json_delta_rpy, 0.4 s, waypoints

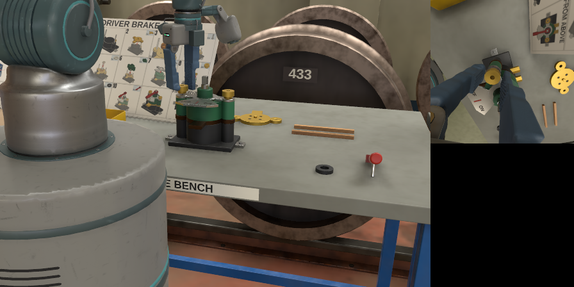R 488 -162 992, 1 0 -100, 68 -73 0, 34. Camera -670 -273 1251, 94 3 -33, 4 -100 1

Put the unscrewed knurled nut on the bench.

{"arm": {"position": {"x": -12.9, "y": -0.5, "z": -1.5}, "rotation": {"roll": -0.3, "pitch": -0.2, "yaw": -44.3}, "grip": 0.18}}
